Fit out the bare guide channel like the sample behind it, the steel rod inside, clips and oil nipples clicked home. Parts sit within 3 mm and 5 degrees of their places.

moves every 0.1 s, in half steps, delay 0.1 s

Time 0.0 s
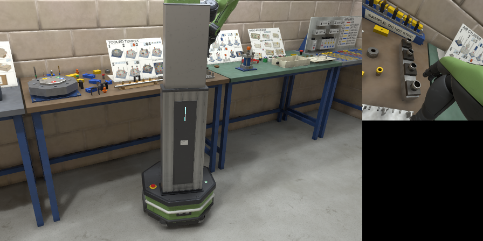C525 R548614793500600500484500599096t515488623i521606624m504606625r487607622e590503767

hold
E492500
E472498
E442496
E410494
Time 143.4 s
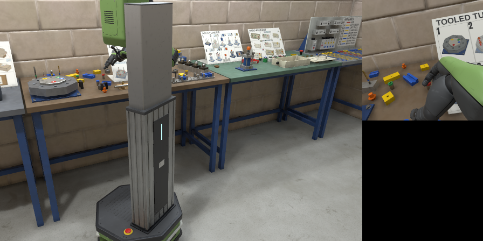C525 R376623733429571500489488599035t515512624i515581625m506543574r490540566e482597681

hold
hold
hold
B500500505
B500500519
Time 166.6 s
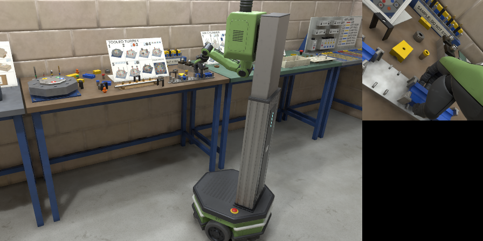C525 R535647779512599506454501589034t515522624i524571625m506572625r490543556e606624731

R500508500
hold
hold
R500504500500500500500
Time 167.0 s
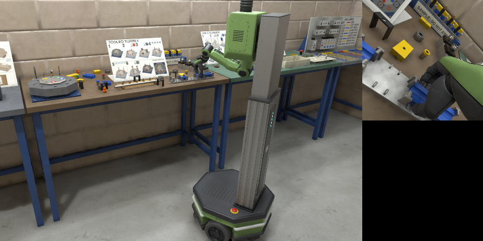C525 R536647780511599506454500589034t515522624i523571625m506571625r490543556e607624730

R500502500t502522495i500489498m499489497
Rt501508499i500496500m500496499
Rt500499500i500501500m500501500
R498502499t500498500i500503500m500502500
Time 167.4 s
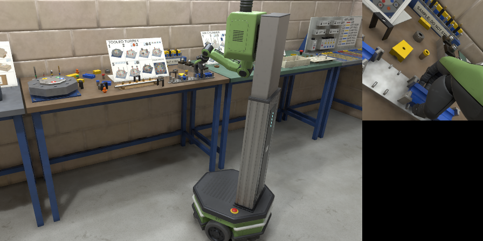C525 R536647780511599506454499589036t515520625i523571625m506572625r490543556e607624730

Rt500498500i500504500m500503500
Rt500497500i500505500m500504500
Rm500503500
Ri500504500m500501500
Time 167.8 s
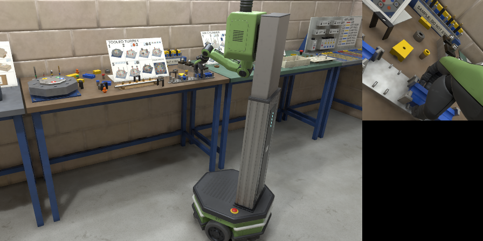C525 R536648780511599506454500589043t515517625i523575625m506576625r490543556e607624730

R498496499t500496500i500504500m500503500r500499503
R500478500t500493500i500506500m500507500r500497506
R500458500503502499500i501505500r500497507
R500450500503502499500t500497500r500499506
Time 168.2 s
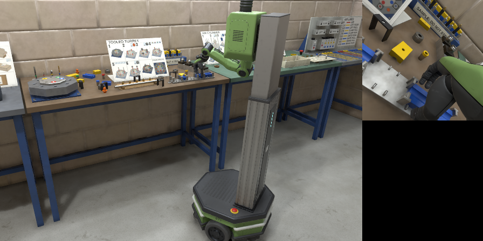C525 R535645780512599507454499589054t515512625i523581625m506581625r490541560e607624731

R498456499503500499500r500500504
R500474500501500498500
Rr500500502
R500498500500500500500r500500501
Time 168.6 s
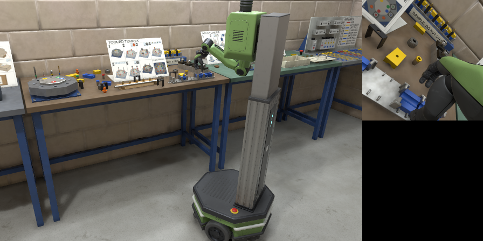C525 R535637780513599508455499589058t515510625i524583625m506583625r490540565e604623734

hold
hold
B502500505
B506500514
B511500525
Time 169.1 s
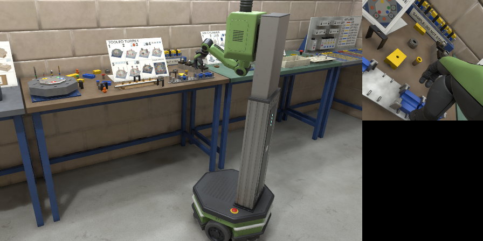C525 R534637779512599508454498589058t515510625i524583625m506583625r490540566e603623734

R496502500 B516501536
B520501545
B524501553
R498500499 B527501560
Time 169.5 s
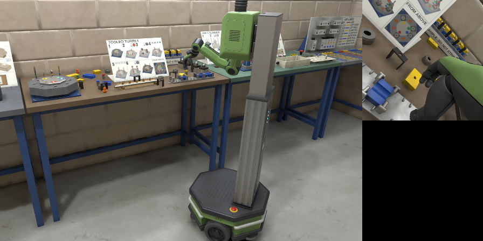C525 R512637775511599509444499583058t515510625i524583625m506583625r490540566e589623738

B530502567
B532502573
R497500498 B534502576
B535503578
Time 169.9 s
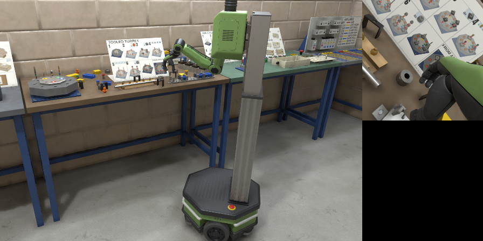C525 R476637762509599511429499570058t515510625i524583625m506583625r490540566e559623741

B536503581
B536503580
R499500498 B536503578
B534503575
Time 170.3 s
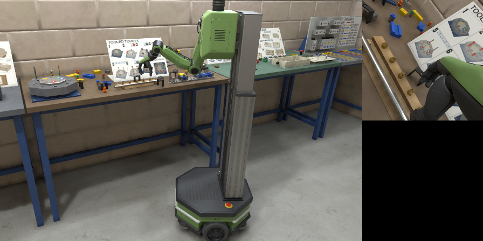C525 R437637737506599513414499550058t515510625i524583625m506583625r490540566e523623737

B532502571
B530502565
B528502561
B524502554
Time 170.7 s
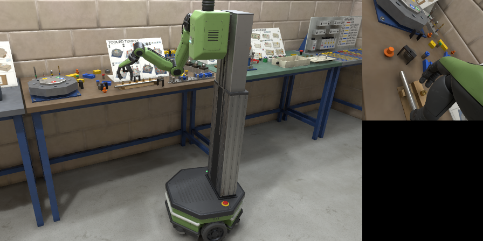C525 R409637709503599514405499531058t515510625i524583625m506583625r490540566e493623727

B520501544
R503498501 B516501534
B512501526
B507501517
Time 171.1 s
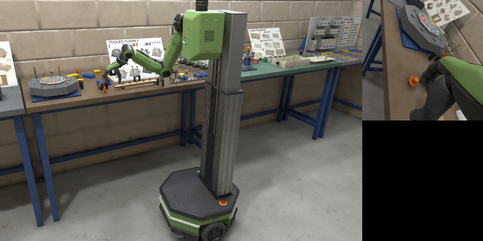C525 R395637689502599515402499519058t515510625i524583625m506583625r490540566e474623716

R502500501
hold
hold
hold
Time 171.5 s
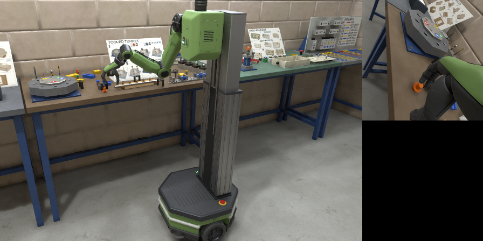C525 R394637687501599515402499517058t515510625i524583625m506583625r490540566e471623714

hold
R490494517499512502500t500501500i500499500m500499500 B500500500
R480488538499524502500
R469488559497538503500
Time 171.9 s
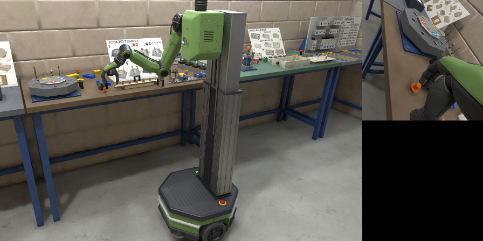C525 R392636689501599514403498523057t515511625i524583625m506583625r490540566e470622715

R462490571495550505500
R460492580495556505500
R465494583495558505500
R467494582494560508500
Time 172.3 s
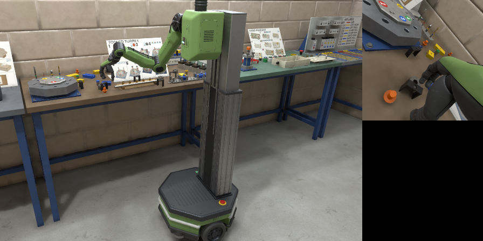C525 R384635704503599510418496557056t515511625i524582625m506582625r490540566e463616721

R470496579494560508500
R474500578494560508500
R477504576496558507500
R482508570495556505500
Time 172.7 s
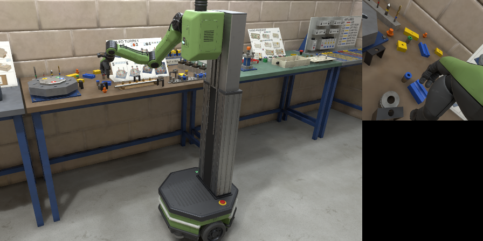C525 R378635720500600504451497587056t515511625i524582625m506582625r490540566e457610724

R487512563495550505500
R493518547497538503500
R501522529498526500500
R503514512
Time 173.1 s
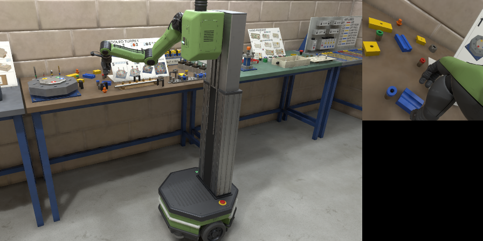C525 R375638732499600501483499599056t515511625i524582625m506582625r490540566e451605724

R503504503
R502500500500500500500
hold
R500502500
R500514500499506504500
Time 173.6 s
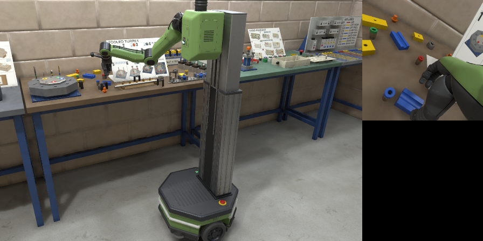C525 R375639733499600500486500599056t515511625i524582625m506582625r490540566e451605724

R502528500499510511500
R502536500499508511500
R502538500498504509500t500504500i500497500m500496500
R502536500498502507500t500507499m500497499
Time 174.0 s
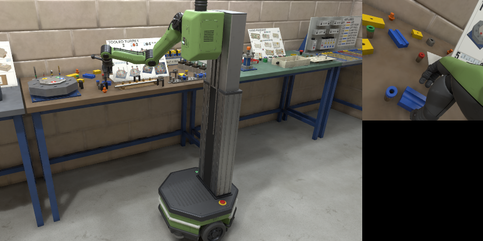C525 R375644733494600499491500600056t515511625i524582625m506582625r490540566e453607723

R501528498499500504500t500502500i500497500m500497500
R500516498t500504500i500495500m500496500
Rt500504500
R500500500i500495500m500495500
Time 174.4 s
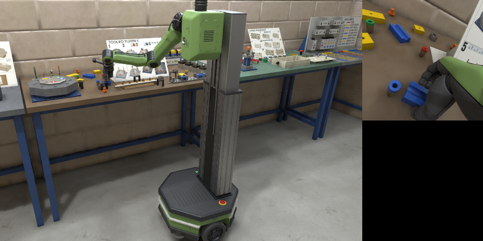C525 R375651733490600498492501600047t515516624i524578625m506578625r490540566e455609723

Rt500504500i500496500m500496500
Rt500503500i500496500m500496500
Rt500499500i500496500m500496500
Rt500505500i500498500m500498500
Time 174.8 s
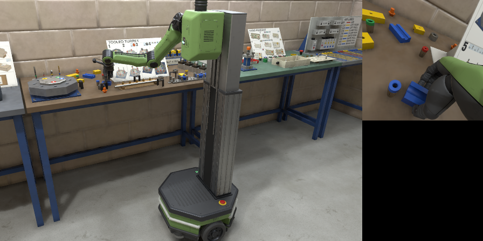C525 R375651733490600498492501600038t515520624i524572625m506573625r490540566e455609723

Rt501517497i499494499m500494498r500500498
Rt502528492i499490497m500490496r500500497
R500496500t502528492i498488497m500488496r500500497
R500482498t502528491i498485496m500485495r500500497
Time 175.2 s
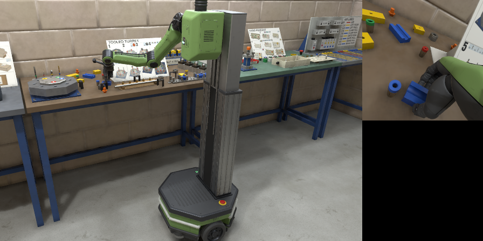C525 R375650733490600498492501600034t515523624i524572625m506572625r490540563e455609723

R500466498502500501500r500500497
R500452498504500501500r500500497
R500444498r500501497
R501432494504498499500
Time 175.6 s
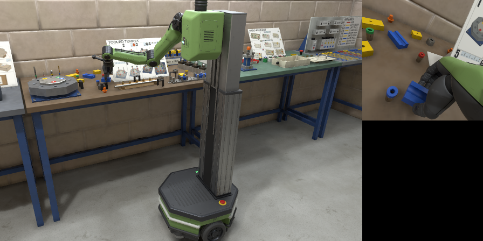C525 R375643733490599500492499600034t515523624i523572625m507572625r490540560e454608724

R502428483504492499500r500501497
R512446448502472500500
R521472419501456498500
R523498424499460496500m499485495r500501499
